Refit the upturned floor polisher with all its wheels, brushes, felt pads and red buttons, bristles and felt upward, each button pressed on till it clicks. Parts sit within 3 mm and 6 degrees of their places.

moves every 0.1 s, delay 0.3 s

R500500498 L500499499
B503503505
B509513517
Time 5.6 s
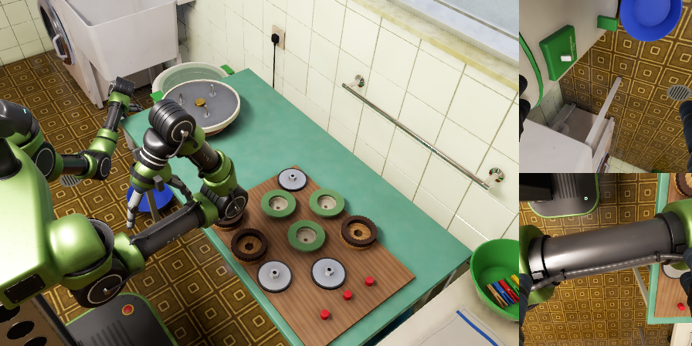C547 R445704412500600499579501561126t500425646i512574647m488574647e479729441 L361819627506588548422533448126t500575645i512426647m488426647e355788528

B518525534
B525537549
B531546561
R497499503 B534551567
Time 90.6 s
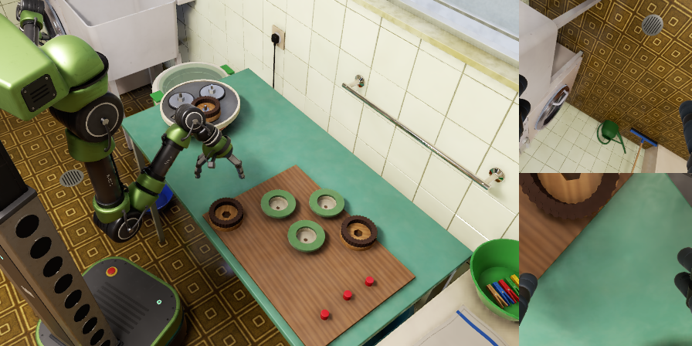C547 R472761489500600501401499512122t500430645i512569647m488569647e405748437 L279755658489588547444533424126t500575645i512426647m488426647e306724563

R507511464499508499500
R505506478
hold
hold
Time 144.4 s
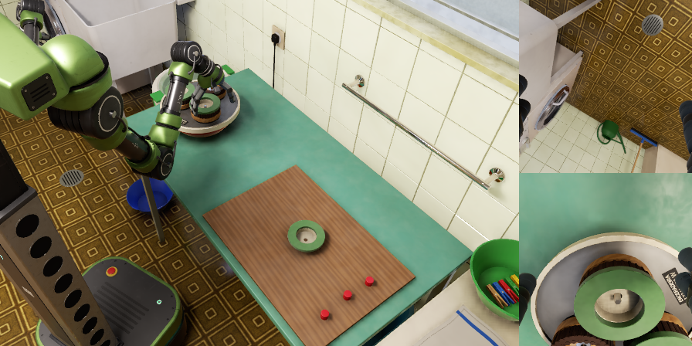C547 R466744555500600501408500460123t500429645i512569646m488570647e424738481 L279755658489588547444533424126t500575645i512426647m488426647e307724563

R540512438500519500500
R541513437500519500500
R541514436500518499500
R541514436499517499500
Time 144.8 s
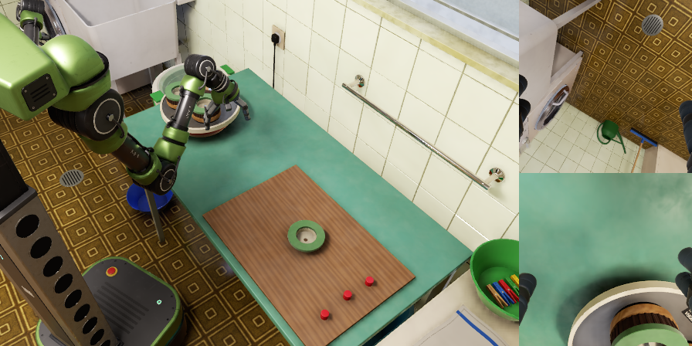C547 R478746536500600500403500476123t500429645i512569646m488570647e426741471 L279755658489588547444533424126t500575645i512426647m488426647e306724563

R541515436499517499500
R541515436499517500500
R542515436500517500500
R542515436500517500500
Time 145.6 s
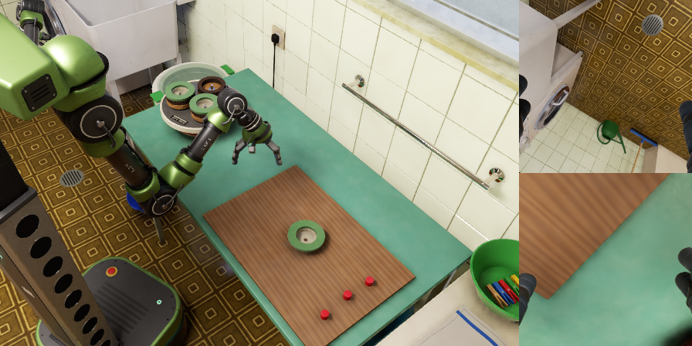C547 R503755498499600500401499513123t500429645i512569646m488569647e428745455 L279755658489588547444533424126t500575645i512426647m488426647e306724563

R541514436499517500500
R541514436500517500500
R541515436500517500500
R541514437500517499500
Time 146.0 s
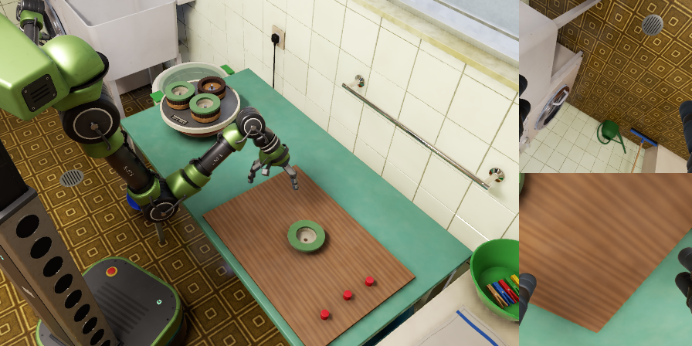C547 R515760479500600500405500530123t500429645i512569646m488569647e431745451 L279755658489588547444533424126t500575645i512426647m488426647e306724563

R538514441499515499500
R534512447499514499500
R526509458499511499500
R519506470500508499500
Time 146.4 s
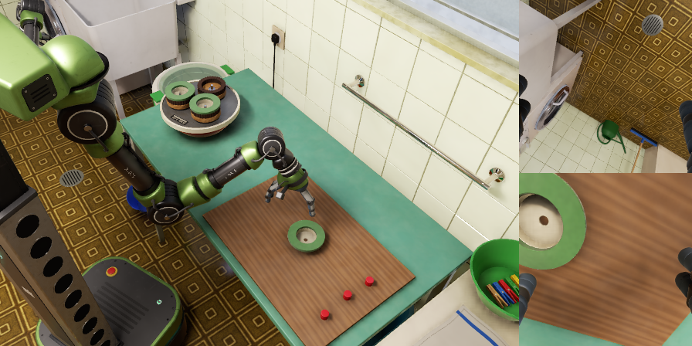C547 R528764460499600501412499547123t500429645i512569646m488569647e437744448 L279755658489588547444533424126t500575645i512426647m488426647e306724563

R511503482
hold
hold
hold
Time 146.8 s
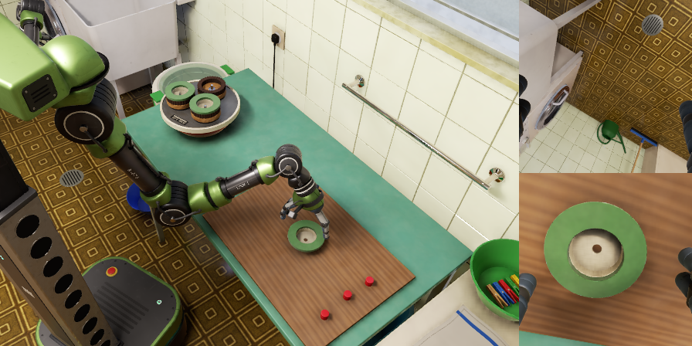C547 R537768446500600500418500558123t500429645i512569646m488569647e443742445 L279755658489588547444533424126t500575645i512426647m488426647e306724563

hold
R499505500
R499510500t500501500i500499500
R499519501t500505502i500496501m500496501
R499525500t500504500i500496500m500497500
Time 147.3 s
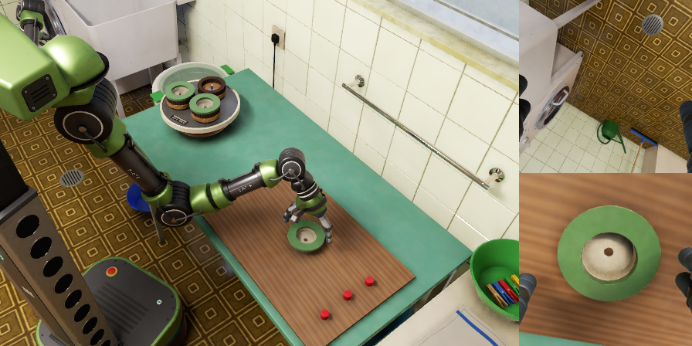C547 R539768444500600500419500559123t500429645i512569646m488569647e444741445 L279755658489588547444533424126t500575645i512426647m488426647e307724563

R499524500t500505500i500495500m500495500
R499520500500500500500i500496499
R499512499t500504500i500496500m500496500
Rt500504500i500495500m500496500
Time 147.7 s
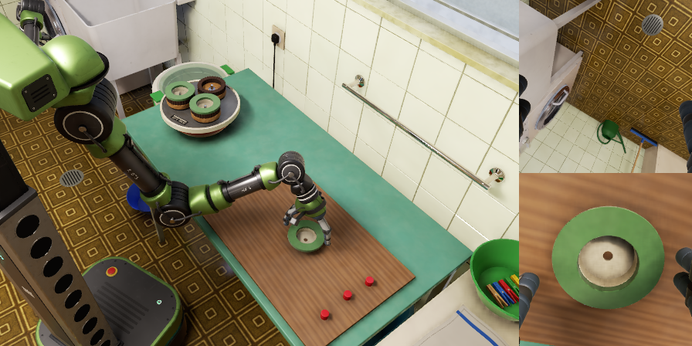C547 R538773444500600500419500559118t500433646i512567647m488567647e442742445 L279755658489588547444533424126t500575645i512426647m488426647e307724563

R500503499t500504500i500494500m500496500
R500501499t500504500m500496500
Rt500503500i500498500m500499500
Rt500510501i500493501m500494501
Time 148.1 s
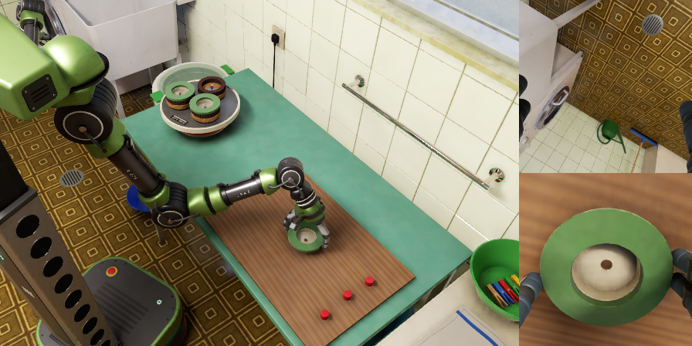C547 R538778444500600500419500559108t500437646i512562647m488562647e441742445 L279755658489588547444533424126t500575645i512426647m488426647e307724563

Rt500517502i500488502m500489502
Rt500518502i500486502m500486502
Rt500520501i500483501m500484501
R500499499t500519501
R500495499
R500489499
R500478499
R499470500
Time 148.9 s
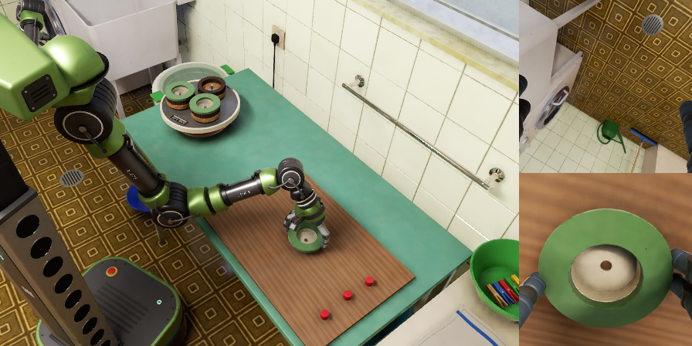C547 R538778444500600500419500559103t500440645i512559646m488560647e441742445 L279755658489588547444533424126t500575645i512426647m488426647e307724563

R499469500
R499474500
R500483499
R500491499
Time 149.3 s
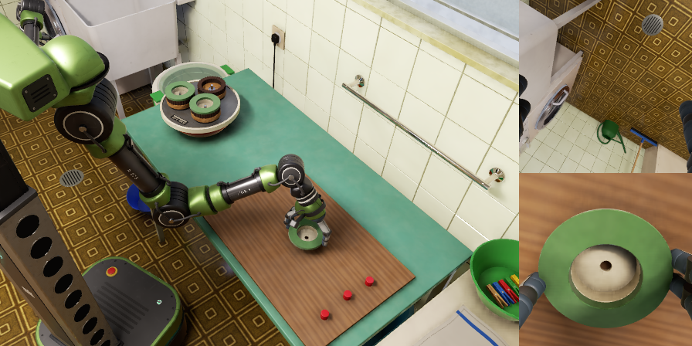C547 R538773444500600500419500559103t500440645i512559646m488560647e442742445 L279755658489588547444533424126t500575645i512426647m488426647e307724563

hold
hold
hold
R497498504500499500500
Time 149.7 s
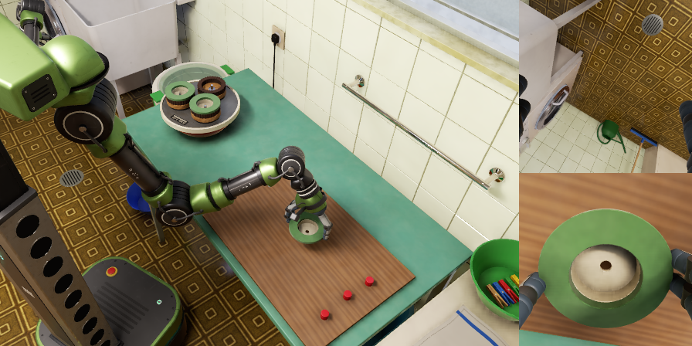C547 R538767444500600500419500559103t500440645i512559646m488560647e444741445 L279755658489588547444533424126t500575645i512426647m488426647e306724563

R493496510500498500500
R487493523500495500500
R481490535500493500500
R475488548500491500500
R470485557500489500500
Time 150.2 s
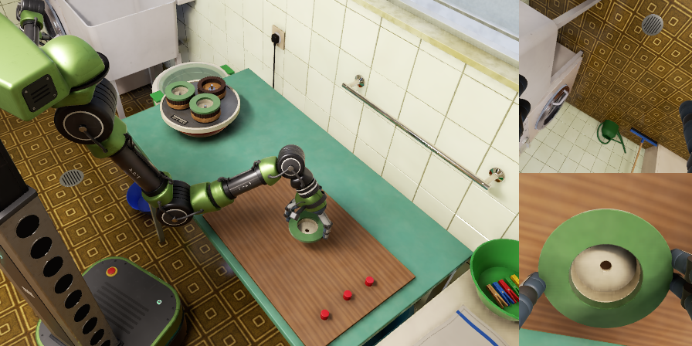C547 R538766445500600500419500559103t500440645i512559646m488560647e444741445 L279755658489588547444533424126t500575645i512426647m488426647e306724563

R467484562500488500500
R465483564500487501500
R465483565501487501500
R466483565501487501500
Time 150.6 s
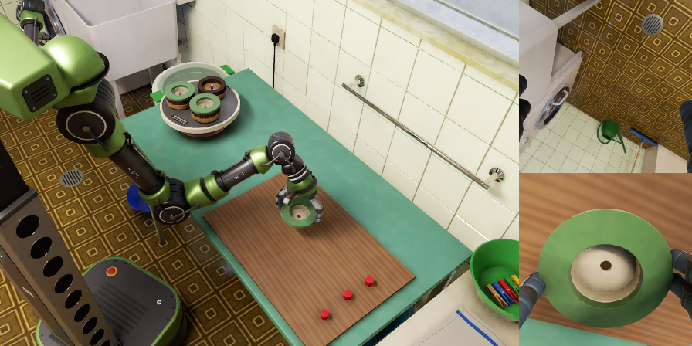C547 R533764456500600500415500553103t500440645i512559646m488560647e440743448 L279755658489588547444533424126t500575645i512426647m488426647e307724563

R466484565501487501500
R466483565501488500500
R465483565500489500500
R465483565500491500500
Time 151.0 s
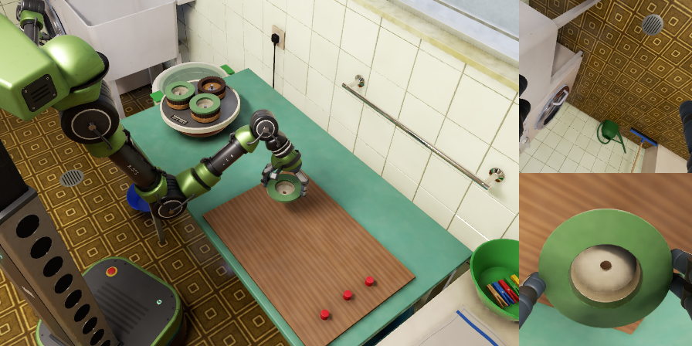C547 R521758478500600499408500540103t500440645i512559646m488560647e436743453 L279755658489588547444533424126t500575645i512426647m488426647e307724563

R465483565501493501500
R466483565501495501500
R466483565501496501500
R466483565501496500500
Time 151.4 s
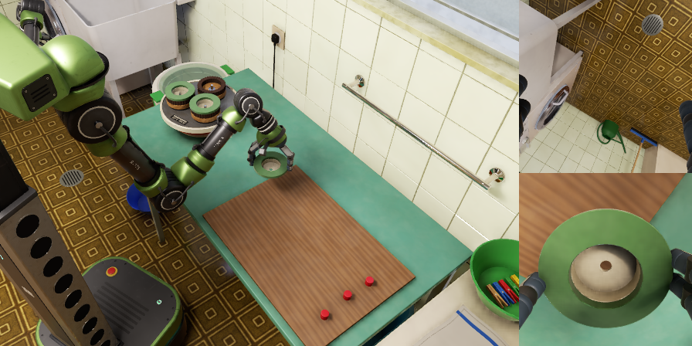C547 R511753498500600499404501528103t500440645i512559646m488560647e435742460 L279755658489588547444533424126t500575645i512426647m488426647e306724563

R466483565500496500500
R465483565500496500500
R465483565500496501500
R465484565501496501500
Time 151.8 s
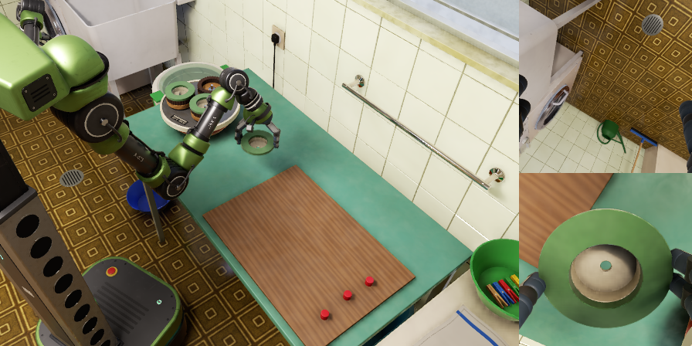C547 R501748518500600499403500523103t500440645i512559646m488560647e435740470 L279755658489588547444533424126t500575645i512426647m488426647e306724563

R466485565
R466488565501498500500
R465490565501500500500
R465493565501502500500
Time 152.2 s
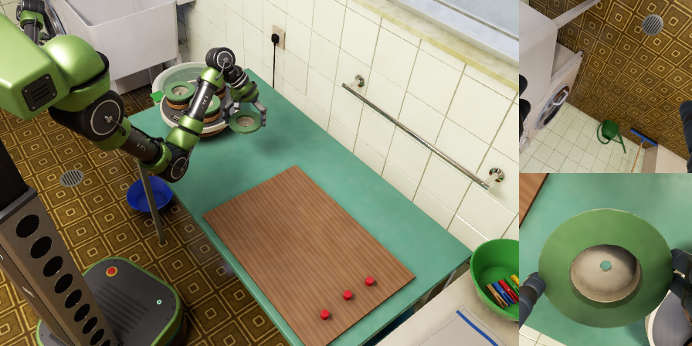C547 R490743539500600499402500519103t500440645i512559646m488560647e435735482 L279755658489588547444533424126t500575645i512426647m488426647e306724563

R465495566501503500500
R465497566501504500500
R465498566500504500500
R465499566501505500500
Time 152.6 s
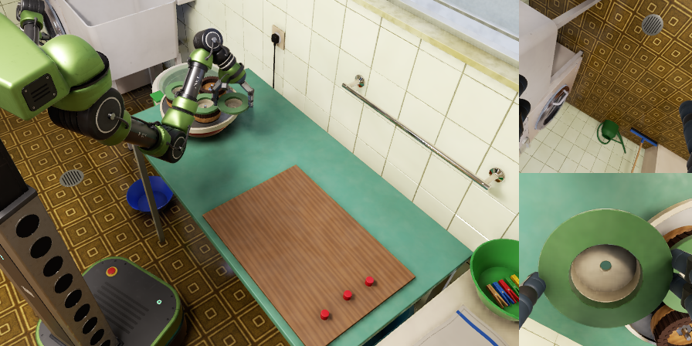C547 R480740559500600499402500518103t500440645i512559646m488560647e433728494 L279755658489588547444533424126t500575645i512426647m488426647e306724563

R465498566501505500500
R466500564501505500500
R471506554501504500500
R477514542501503500500
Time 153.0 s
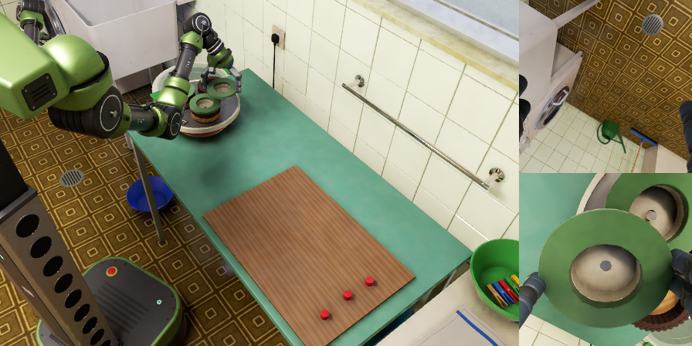C547 R470740580500600499403500523103t500440645i512559646m488560647e429717508 L279755658489588547444533424126t500575645i512426647m488426647e306724563

R485519526
R493519513
R497513504501501501500
R499507499
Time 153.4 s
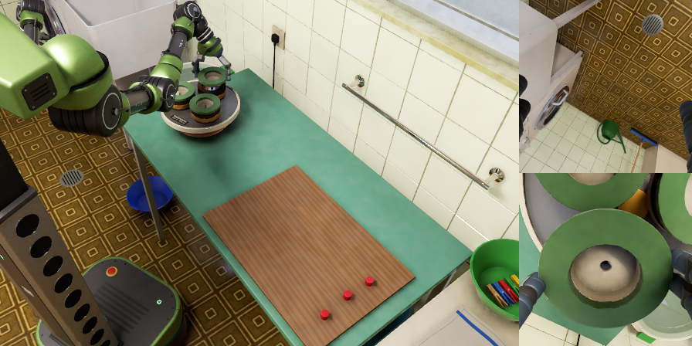C547 R460742598500600499404500527103t500440645i512559646m488560647e426702520 L278755658489588547444533424126t500575645i512426647m488426647e307724563

hold
hold
hold
hold
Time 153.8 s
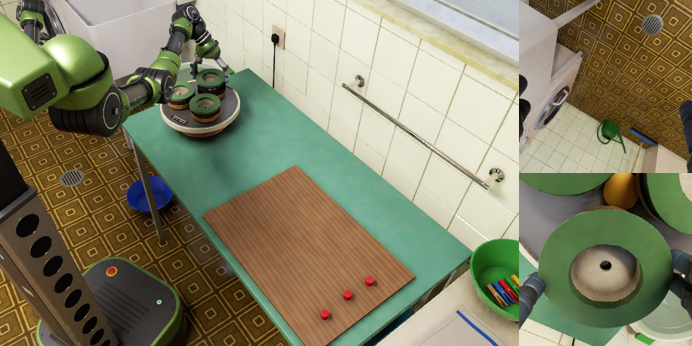C547 R458747602500600500404500529103t500440645i512559646m488560647e425699522 L279755658489588547444533424126t500575645i512426647m488426647e307724563

hold
hold
R501498497
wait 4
R501501498
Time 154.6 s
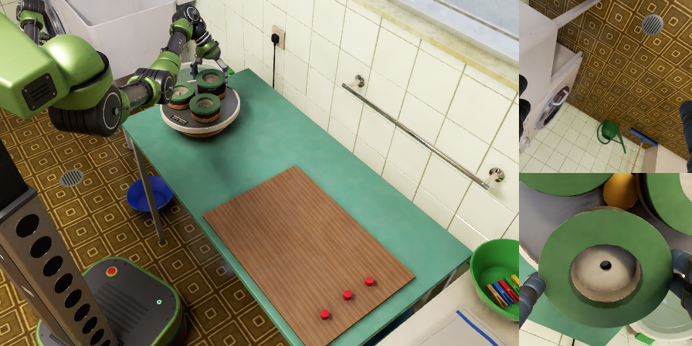C547 R458747602499600500404499529103t500440645i512559646m488560647e425699522 L279755658489588547444533424126t500575645i512426647m488426647e306724563

R501503498
R501505498
R501506498
R500508498
R500509498
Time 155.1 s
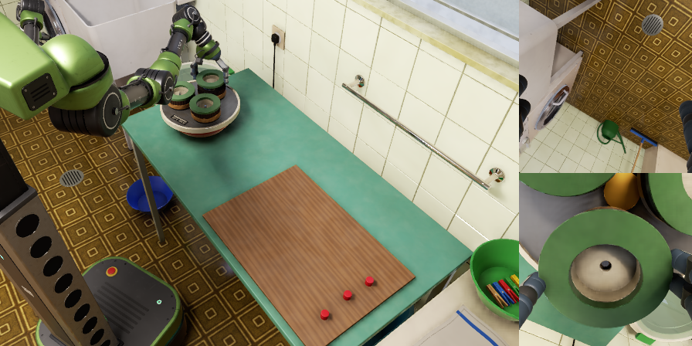C547 R459748602499600500404499529103t500440645i512559646m488560647e425699522 L279755658489588547444533424126t500575645i512426647m488426647e307724563

R500510498
R500509498
hold
hold
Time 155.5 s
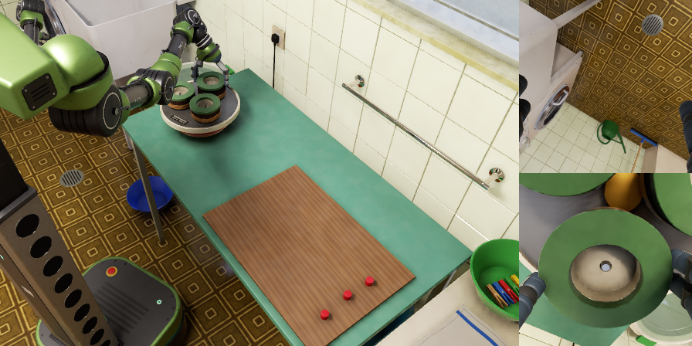C547 R459750602499600500404499529103t500440645i512559646m488560647e425699522 L279755658489588547444533424126t500575645i512426647m488426647e307724563

R500500498
hold
hold
Rt500514501i500488501m500489501
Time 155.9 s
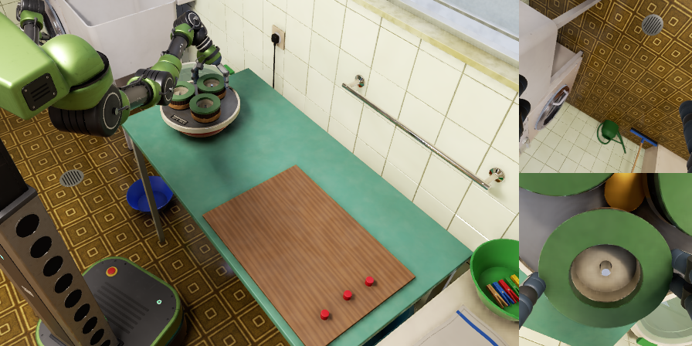C547 R459752602499600500404499529103t500440645i512559646m488560647e425700522 L279755658489588547444533424126t500575645i512426647m488426647e306724563

Rt500505501i500496501m500496501
Rt500499500i500501500m500501500
Rt500498500i500502500m500502500
Rt500497500i500503500m500503500
Rt500496500i500504500m500504500
Rt500491500i500508500m500508500
Rt500493500m500506500
Rm500503500
hold
R500498498
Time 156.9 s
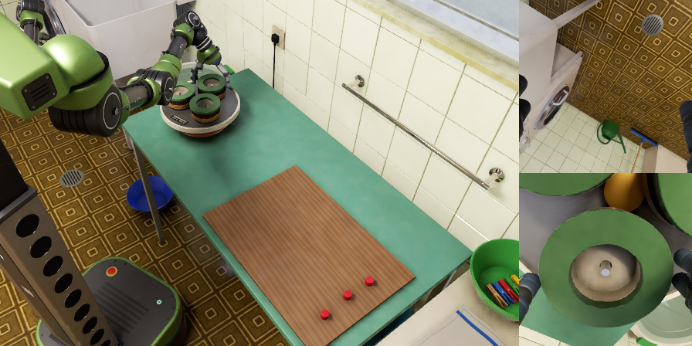C547 R459752602499600500404499529119t500432645i512567646m488568646e425700522 L279755658489588547444533424126t500575645i512426647m488426647e307724563

R500493498
R501487497t500505500i500494500m500495500
R506479489t500513500i500486500m500487500
R513474478t500513500
R523478462t500512500i500487500m500488500
R532486448500501500500t500513500i500487500m500488500
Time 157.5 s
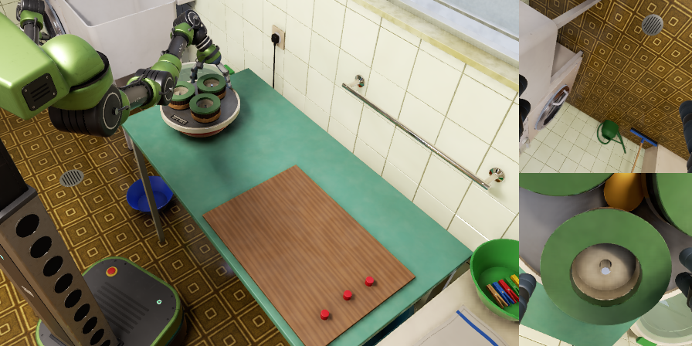C547 R459751602499600500404499529122t500430645i512569646m488569646e425699522 L279755658489588547444533424126t500575645i512426647m488426647e307724563

R538494438t500513500i500486500m500487500
R541498433t500513500i500487500m500488500
R541499432499501500500t500512500i500487500m500488500
R541500432t500512500i500488500m500488500
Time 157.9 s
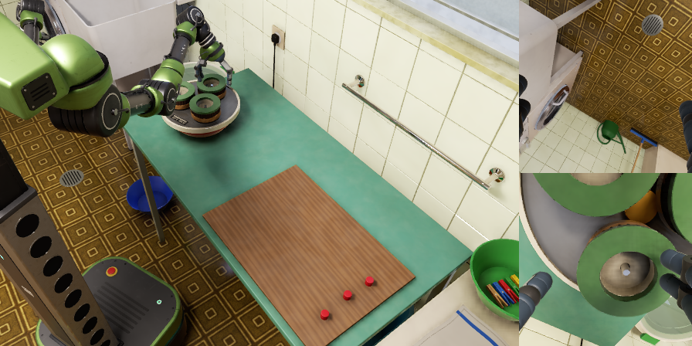C547 R464745594499600500404499529090t500446645i512552646m488553647e427708516 L278755658489588547444533424126t500575645i512426647m488426647e307724563

R541501432499502499500t500512500i500488500m500488500
R542502432t500512500i500488500m500488500
R542504432500502500500t500507500i500494500m500492500
R542506433500503500500t500504499i500497500m500496499
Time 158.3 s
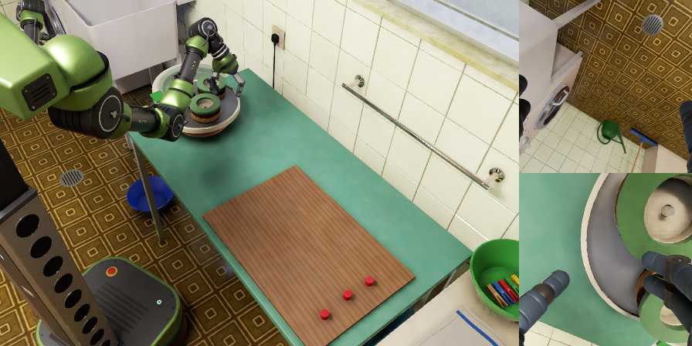C547 R476744574499600500405499530060t500461645i512537646m488539647e432720503 L279755658489588547444533424126t500575645i512426647m488426647e306724563

R541508433500504500500t500503500i500498500m500497500
R541509433499505500500t500503500
R541510433499505500500t500509498i500494499m500493499
R541511433499505500500t500501500i500500501m500499500
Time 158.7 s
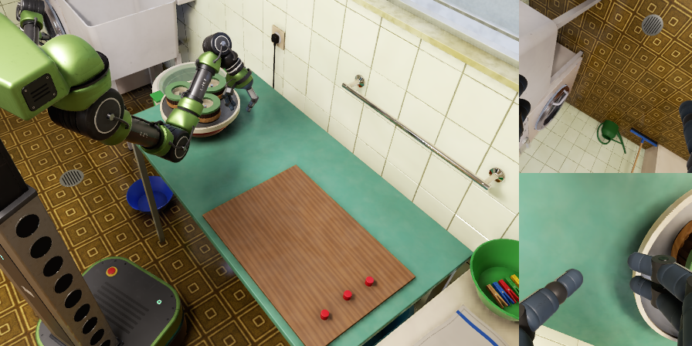C547 R487745556500600500405500531040t500471645i512527646m488529647e436729491 L279755658489588547444533424126t500575645i512426647m488426647e306724563

R541511434500504499500t500506498i500495499m500495499
R541512434500504499500t500497502i500500501m500500501
R541512433500504499500t500498501
R541511433500505500500
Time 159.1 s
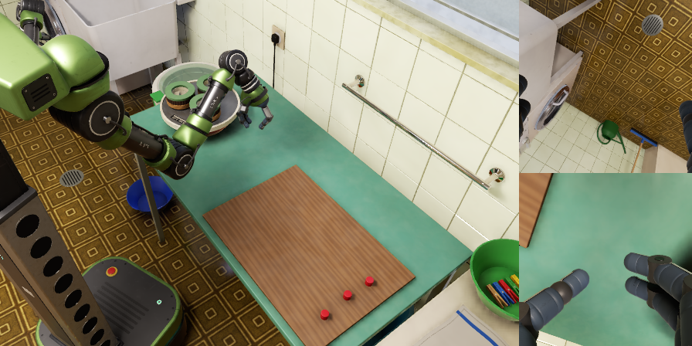C547 R500748536499600500407499536030t500477644i512524646m488524646e439734480 L279755658489588547444533424126t500575645i512426647m488426647e306724563

R541511433500505500500
R541511434500505500500
R541512433499504500500
R541511433499504499500
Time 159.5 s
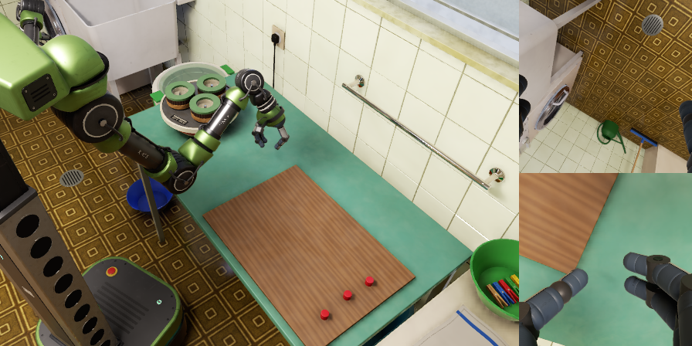C547 R514752514500600500409500540031t500476645i512524647m488524647e442737470 L279755658489588547444533424126t500575645i512426647m488426647e306724563

R541511433500504499500
R540511433500505499500
R540511434500505499500
R541511434500506500500
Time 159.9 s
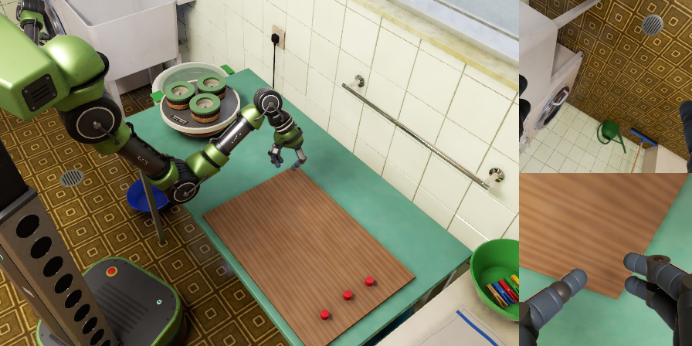C547 R526756494499600500411499545032t500475645i512524647m488524647e445738462 L279755658489588547444533424126t500575645i512426647m488426647e306724563

R541511434500507500500
R541511434500508500500
R540511433499508499500
R540511433499508499500
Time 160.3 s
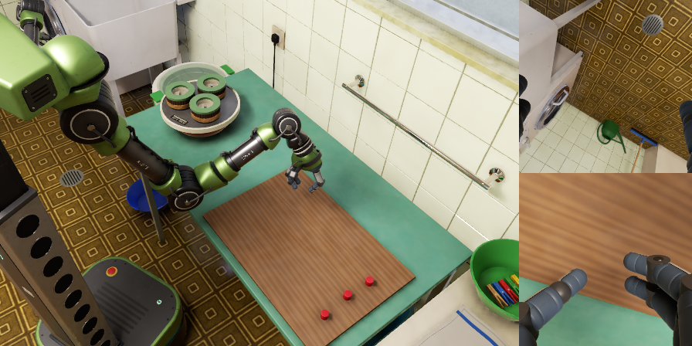C547 R539759474500600500413500549032t500475645i512524647m488524647e449738455 L279755658489588547444533424126t500575645i512426647m488426647e306724563

R540511433499508499500
R540511434500508499500
R541511434500509499500
R540511434500509499500
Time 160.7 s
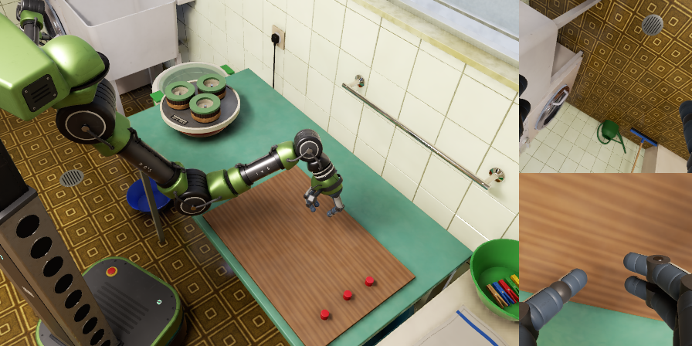C547 R551763454499600500417499556032t500475645i512524647m488524647e457735449 L279755658489588547444533424126t500575645i512426647m488426647e306724563

R540511434500509499500
R539511434500508499500
R537510438500508499500
R534508444500507499500
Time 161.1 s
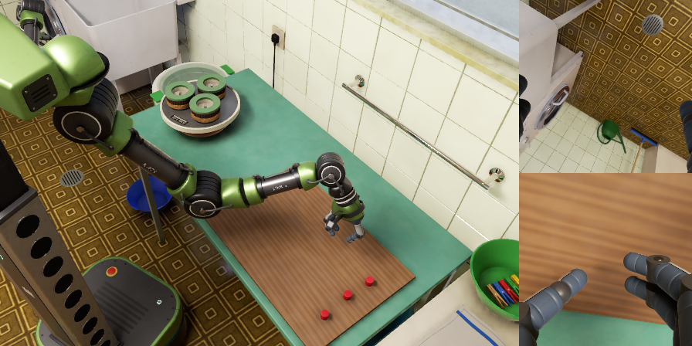C547 R564766434499600500423499564032t500475645i512524647m488524647e466729442 L279755658489588547444533424126t500575645i512426647m488426647e306724563

R526506457499506499500
R518504469
R510502482
R504500491500501500500
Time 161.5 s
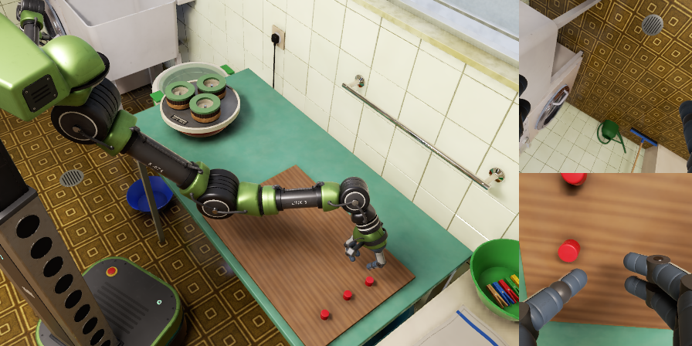C547 R576770415499600501429499570032t500475645i512524647m488524647e477718434 L279755658489588547444533424126t500575645i512426647m488426647e306724563

hold
hold
hold
hold
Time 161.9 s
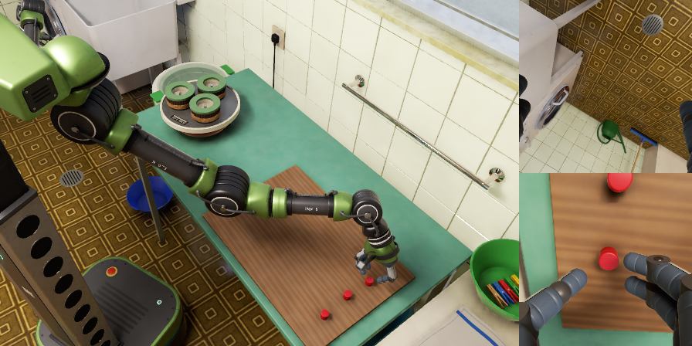C547 R580771407500600500431500572032t500475645i512524647m488524647e483712431 L279755658489588547444533424126t500575645i512426647m488426647e306724563

hold
hold
hold
R498499501
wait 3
R498499500
hold
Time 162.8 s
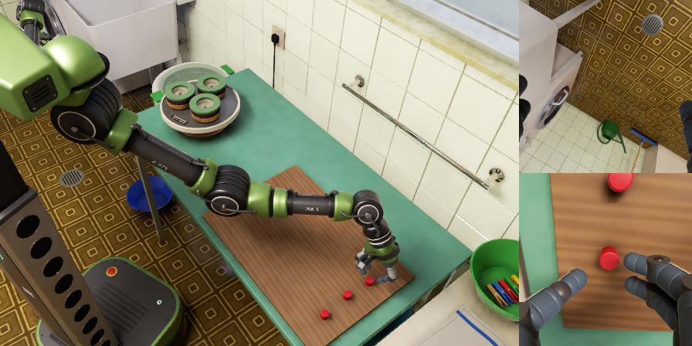C547 R580771407500600500431500572032t500475645i512524647m488524647e483711431 L279755658489588547444533424126t500575645i512426647m488426647e306724563

hold
R498503500
R498508500t500503500i500497500m500497500
R498516500t500503499i500497499m500497499
R499521500t500502500i500497500m500497500
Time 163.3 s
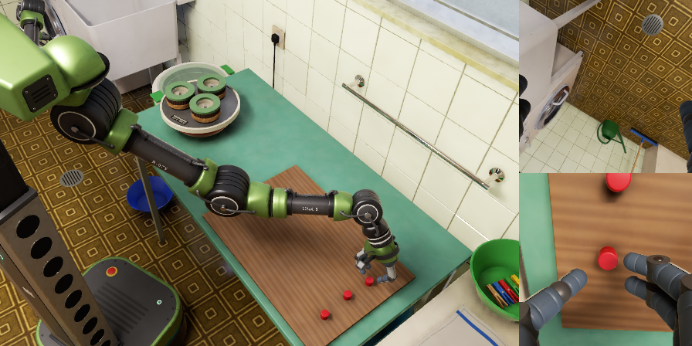C547 R580771407500600500431500572032t500475645i512524647m488524647e483712431 L279755658489588547444533424126t500575645i512426647m488426647e306724563

R499520500500500499500t500502499i500497499m500497499
R499517500t500499500i500501500m500501500
Rt500500501i500500501m500501500
R499505500t500500501i500501501m500501501
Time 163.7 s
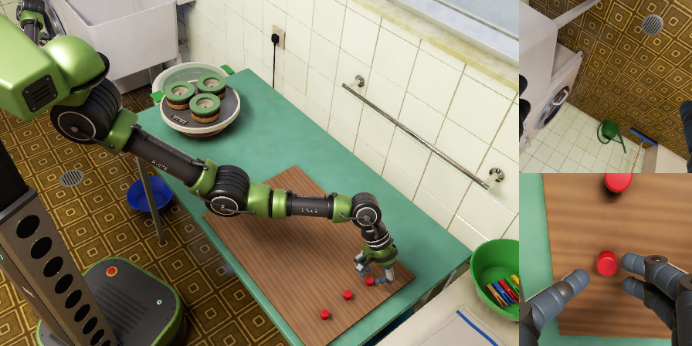C547 R580775408499600500431499572027t500478645i512521646m488521646e483712431 L279755658489588547444533424126t500575645i512426647m488426647e306724563

hold
Rt500504500i500495500m500496500
Rt500505500i500494500m500494500
Rt500505500i500494500m500494500
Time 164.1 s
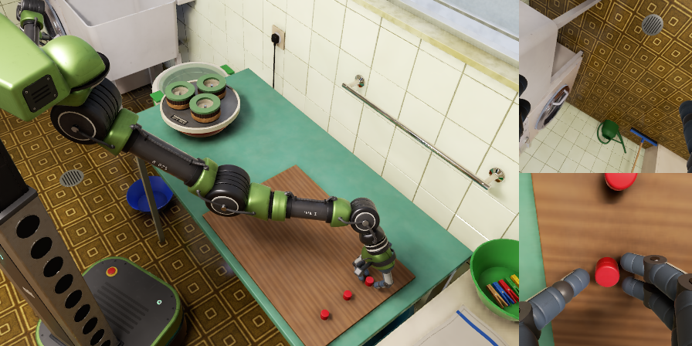C547 R580780408500600500431500572027t500477646i512521647m488522646e483711431 L279755658489588547444533424126t500575645i512426647m488426647e306724563

Rt500505500i500494500m500495500
Rt500505500i500494500m500494500
Rt500503500i500494500m500494500
Rt500502499i500497499m500498499
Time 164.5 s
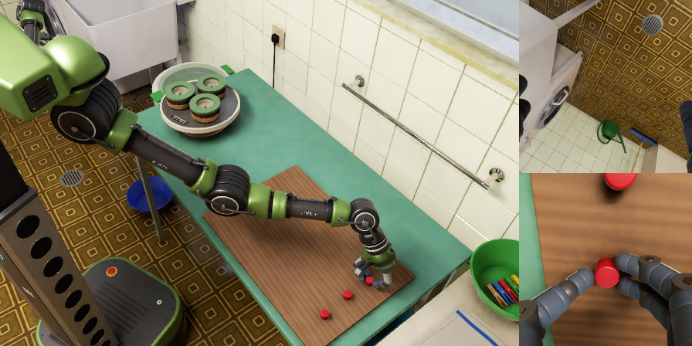C547 R580780408500600500431500572018t500482646i512517647m488517647e483711431 L279755658489588547444533424126t500575645i512426647m488426647e306724563

Rt500506498i500496498m500496498
Rt500507497
R499496499t500508497i500495498m500495498
R499491499
